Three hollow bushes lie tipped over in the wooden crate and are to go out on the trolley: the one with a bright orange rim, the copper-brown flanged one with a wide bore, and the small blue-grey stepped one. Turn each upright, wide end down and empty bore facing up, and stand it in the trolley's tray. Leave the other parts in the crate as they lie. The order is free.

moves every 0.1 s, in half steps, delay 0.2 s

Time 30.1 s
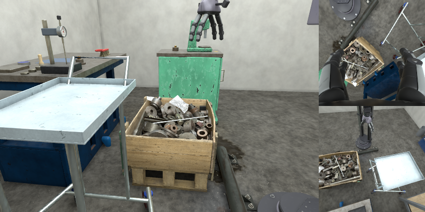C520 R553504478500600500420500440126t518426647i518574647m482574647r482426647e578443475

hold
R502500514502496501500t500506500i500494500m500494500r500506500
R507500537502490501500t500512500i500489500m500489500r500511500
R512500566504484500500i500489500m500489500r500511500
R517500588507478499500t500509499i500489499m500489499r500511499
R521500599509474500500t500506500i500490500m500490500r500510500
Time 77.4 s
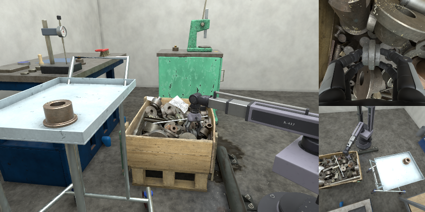C520 R561665568498600499401497483035t518473646i518525647m482523646r482472646e582604552

R500446500e502452501
R500444500e503454499
R501438498e503454499
R501434498e503454499
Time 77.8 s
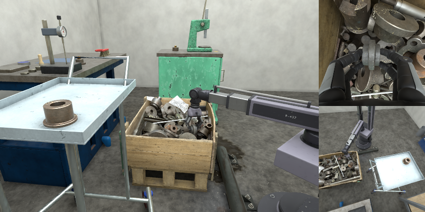C520 R561655568498600499401497483035t518473646i518525647m482523646r482472646e582595552

R500432500e502454501
R500434500e502454501
R500432500e502454501
R500434500e502454501
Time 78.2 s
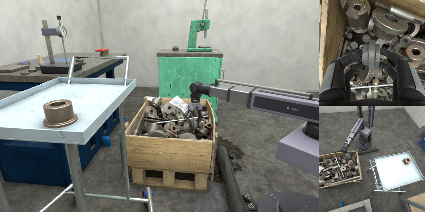C520 R561645568497600499401497483035t518473646i518525647m482523646r482472646e582585552

R500434500e502454501
R500434500e502454501
R502434501e502454501
R500434500e502454501
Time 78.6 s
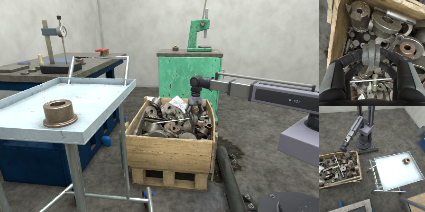C520 R561634568497600499401497483035t518473646i518525647m482523646r482472646e582572552

R501434498e503454499
R501432498e501454498
R500430500e502452501
R500434500e502454501
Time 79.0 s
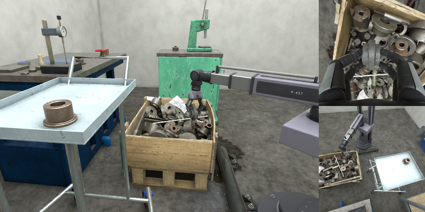C520 R562624568497600499401497483035t518473646i518525647m482523646r482472646e582562552

R500434500e502454501
R503432499e502454501
R500432500e502454501
R500432500e502454501
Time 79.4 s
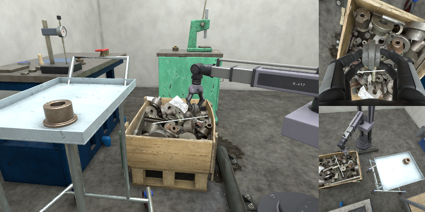C520 R561615568497600499401497483035t518473646i518525647m482523646r482472646e582555552

R500434500e500454500
R501432498e502454501
R500434500e502454501
R500434500e502454501
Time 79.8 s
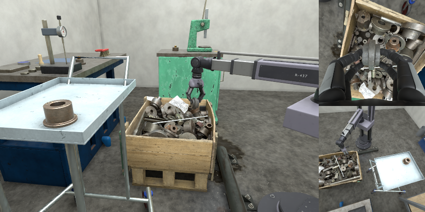C520 R562604568497600499401497483035t518473646i518525647m482523646r482472646e582542552

R500432500e502454501
R501434498e503454499
R501434498e502454501
R502434501e502454501
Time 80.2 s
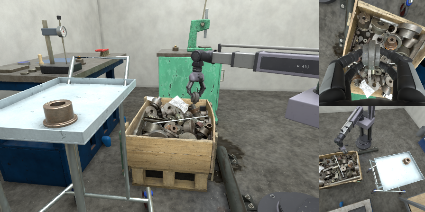C520 R561595568497600499401497483035t518473646i518525647m482523646r482472646e582535552

R502434501e502454501
R500434500e500452500
R501434498e500454500
R500434500e500454500
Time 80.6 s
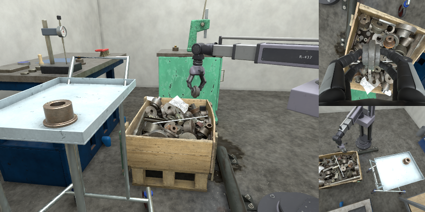C520 R562584568497600499401497483035t518473646i518525647m482523646r482472646e582522552

R500436500e502454501
R500440500e500454500
R501448498e500454500
R501458498e500464500
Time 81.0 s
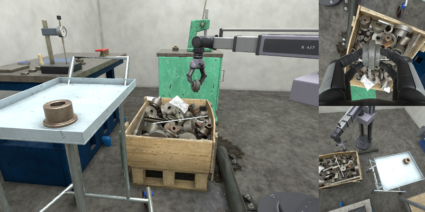C520 R561575568497600499401497483035t518473646i518525647m482523646r482472646e582515552

R500472500e500478500
R500484500e502490501
Re502498501
hold
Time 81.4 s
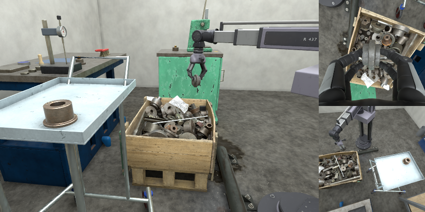C520 R561568568498600500401498483035t518473646i518525647m482523646r482472646e582507552

hold
R502498501
R502492501
R500482500
R501472498e500478500
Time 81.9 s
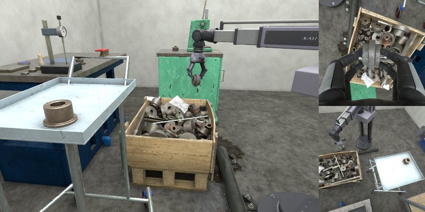C520 R562567568498600500401498483035t518473646i518525647m482523646r482472646e582505552

R501462498e500470500
R500454500e502460501
R500444500e502454501
R500438500e502454501
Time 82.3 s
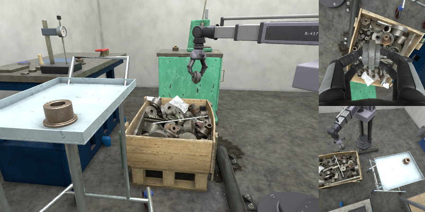C520 R561560568498600500401498483035t518473646i518525647m482523646r482472646e582498552

R501434498e503454499
R501432498e502454501
R501434498e502454501
R502436501e502454501
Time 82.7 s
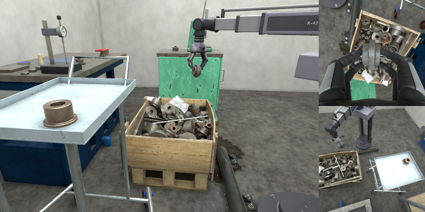C520 R561550568497600499401497483035t518473646i518525647m482523646r482472646e582488552

R502432501e502454501
R500432500e502454501
R500434500e500454500
R500434500e500454500
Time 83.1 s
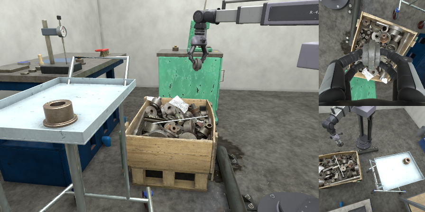C520 R562541568497600499401497483035t518473646i518525647m482523646r482472646e582481552

R501434498e502454501
R501432498e503454499
R501434498e502454501
R500436500e502454501
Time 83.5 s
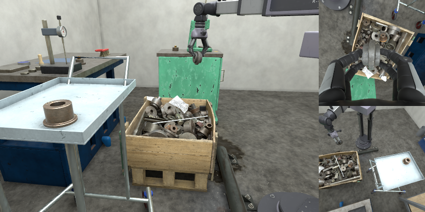C520 R561531568497600499401497483035t518473646i518525647m482523646r482472646e582471552

R500432500e502454501
R500434500e502454501
R503434499e503454499
R503434499e503454499
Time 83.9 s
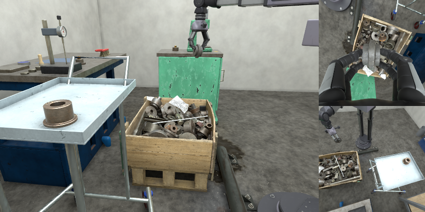C520 R561521568497600499401497483035t518473646i518525647m482523646r482472646e582461552

R501438498e500454500
R500448500e500456500
R500462500e500468500
R502478501e500486500
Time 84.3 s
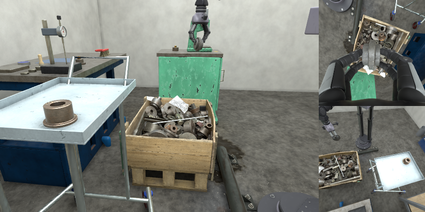C520 R561510568497600499401497483035t518473646i518525647m482523646r482472646e582448552

Re500502500
R501500498
hold
hold
hold
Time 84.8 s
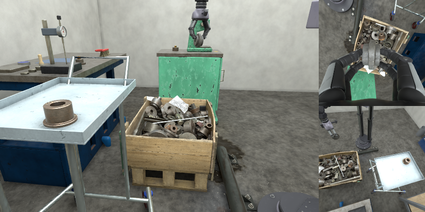C520 R561507568498600500401498483035t518473646i518525647m482523646r482472646e582446552

R483500480500496500500
R464500460500492500500
R442500436500490500500
R429500423500486500500
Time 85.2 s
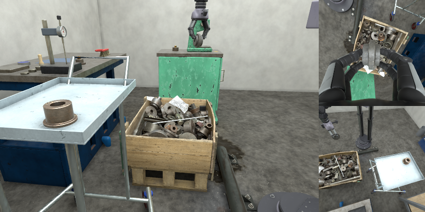C520 R559507566498600499402498481035t518473646i518525647m482523646r482472646e581446551

R423498416500486500500
R421498415498484499500
R423498416498486499500
R423498416500486500500
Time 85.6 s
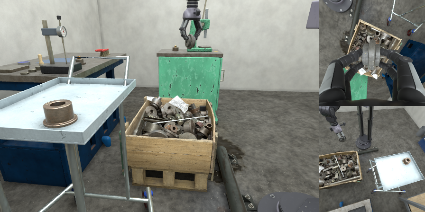C520 R545508550498600500404498472035t518473646i518525647m482523646r482472646e569446539

R422498413500486500500
R423500416500486500500
R422500418498486499500i499462482m499464483r499538484
R424500418498488499500i499462482m499464483r499538484
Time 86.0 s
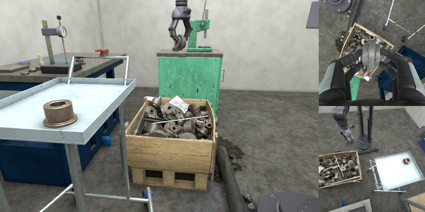C520 R527508530499600500408499461035t518473646i518525647m482523646r482472646e550446520

R424498418500488500500i499462482m499464483r499538484
R423498416500488500500i499463482m499464483r499538484
R421498415500488500500i499463482m499464483r499538484
R422498418500490500500i499462482m499464483r499538484
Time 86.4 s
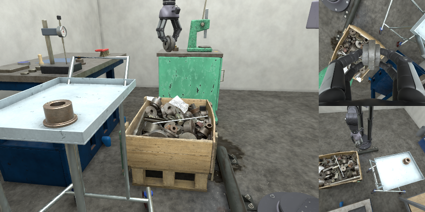C520 R511508513500600500412500453035t518473646i518525647m482523646r482472646e535446506

R424498418500490500500i499462482m499464483r499538484
R422498418498490499500i499462482m499464483r499538484
R421500415498490499500i499463482m499464483r499538484
R421500417500490500500i499462482m499464483r499538484
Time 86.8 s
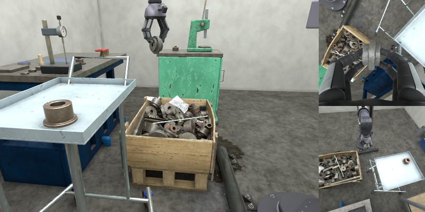C520 R495507496501600500415501447035t518473646i518525647m482523646r482472646e519446491

R422498418500492500500i499462482m499464483r499538484
R422498418500492500500i499462482m499464483r499538484
R422498418500492500500i499462482m499464483r499538484
R421500417500492500500i499462482m499464483r499538484
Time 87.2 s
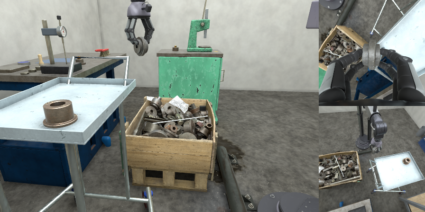C520 R480507480502600500418502442035t518473646i518525647m482523646r482472646e506446480

R421498419500494500500i499462482m499464483r499538484
R422498418500494500500i499462482m499464483r499538484
R424498418500494500500i499462482m499464483r499538484
R422498418500494500500i499462482m499464483r499538484
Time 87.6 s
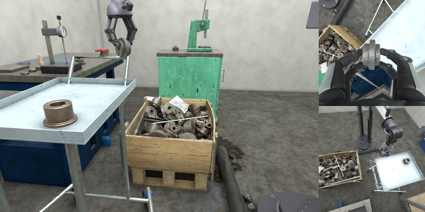C520 R463508463502600501422502438035t518473646i518525647m482523646r482472646e489446464

R421500419500494500500i499462482m499464483r499538484
R421498417500494500500i499462482m499464483r499538484
R421498417500494500500i499462482m499464483r499538484
R421498417500496500500i499462482m499464483r499538484
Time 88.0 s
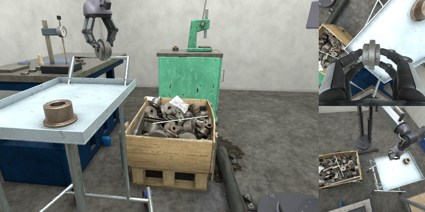C520 R447508446503600502424503435035t518473646i518525647m482523646r482472646e473446449

R423498420500496500500i499462482m499464483r499538484
R423498420500496500500i499462482m499464483r499538484
R436498431i499462482m499464483r499538484
R451498449500498500500i499462482m499464483r499538484
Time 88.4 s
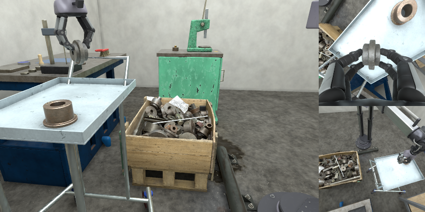C520 R429507427503600502427504432035t518473646i518525647m482523646r482472646e452446429

R476498472i499462482m499464483r499538484
Ri499462482m499464483r499538484
Ri499462482m499464483r499538484
R503498504500500500500i499462482m499464483r499538484
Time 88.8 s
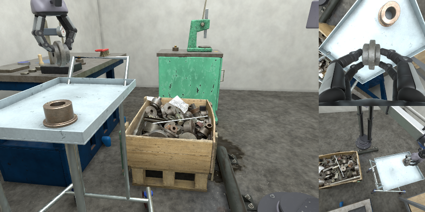C520 R422508420503600502428504431035t518473646i518525647m482523646r482472646e445446422

R502500501i499462482m499464483r498538484e498508499
R502506501i499462482m499464483r498538484e499514497
R502518501i498462482m498464483r498538484e499526497
R502532501i498462482m498464483r498538484e500534500
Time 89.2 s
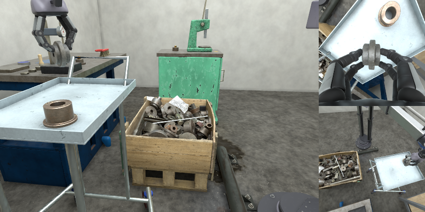C520 R422508420503600503428504431035t518473646i518525647m482523646r482472646e445446422

R500546500i498462482m498464483r498538484e500542500
R500554500i498462482m498464483r498538484e500548500
R502554501i498462482m498464483r498538484e500546500
R502552501i498462482m498464483r498538484e501546498
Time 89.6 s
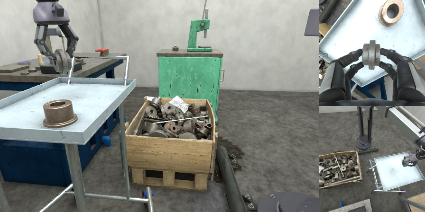C520 R422516420503600502428504431035t518473646i518525647m482523646r482472646e445455422

R502552501i498462482m498464483r498538484e501546498
R500552500i498462482m498464483r498538484e499546497
R502552501i498462482m498464483r498538484e501546498
R502552501i498462482m498464483r498538484e501548498
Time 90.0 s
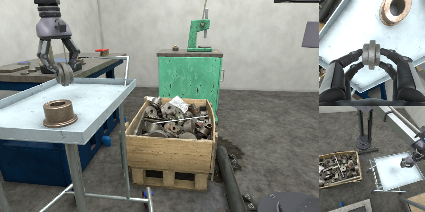C520 R422525420503600502428504431035t518473646i518525647m482523646r482472646e445462422

R503552499i498462482m498464483r498538484e501546498
R503552499i498462482m498464483r498538484e501546498
R500546500i498462482m498464483r498538484e499546497
R500536500i498462482m498464483r498538484e498542499
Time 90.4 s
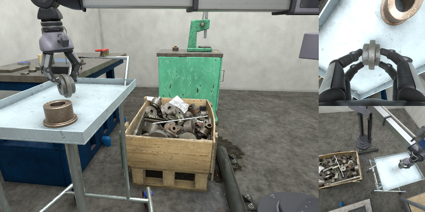C520 R422535420503600502428504431035t518473646i518525647m482523646r482472646e445472422

Ri498462482m498464483r498538484e498524499
Ri498462482m498464483r498538484
R499502502e500504500
Re500506500
